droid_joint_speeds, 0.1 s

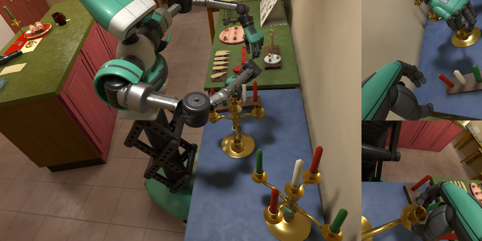R joints 79 14 -90 75 116 -78 -85, 398 65 203, 1 1 -100, -77 64 0, 36, tips 15 22 124, 24 72 125, 7 72 125, -10 40 66, -22 39 59. L joints 100 75 -104 97 118 -55 -49, 479 306 275, 0 0 -100, -50 86 0, 42, tips 16 -18 124, 23 -75 125, 6 -75 125, -10 -40 66, -21 -39 60. Torso joints 342. Base. Camera 503 -861 1022, -29 65 -70, 96 20 -22

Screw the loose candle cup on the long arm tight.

[-0.01, 0.03, 0.00, 0.04, -0.01, 0.05, 0.07, 0.64, 0.005, 0.020, 0.008, 0.000, -0.009, -0.008, 0.000, -0.020, 0.000, 0.000, 0.000, 0.000, 0.000, 0.000, 0.000, 0.00, 0.00, 0.00, 0.00, 0.00, 0.00, 0.00, 0.56, 0.000, 0.000, 0.000, 0.000, 0.000, 0.000, 0.000, 0.000, 0.000, 0.000, 0.000, 0.000, 0.000, 0.000, 0.000, 0.000, 0.000, 0.000, 0.00]
